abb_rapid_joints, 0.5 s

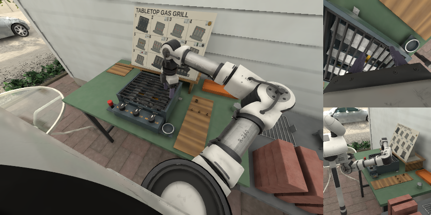R joints 32 102 -81 106 -76 95 121, 679 183 1016, 0 0 -100, -71 -70 0, 70. Torso joints 638. Base. Head 24 50. Camera 240 31 1425, 59 26 -77, 41 -91 0
MoveAbsJ [31.7,101.8,-80.9,105.7,-76.1,95.5,121.1], vmax, fine, tool0;
g_MoveTo 69.5;
Set_torso [638.1];
Set_base [0.0,0.0,0.0];
Set_head [23.9,50.0];

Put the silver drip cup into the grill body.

MoveAbsJ [45.2,99.5,-80.1,100.8,-79.2,97.9,104.7], vmax, fine, tool0;
Set_base [0.0,0.2,0.0];
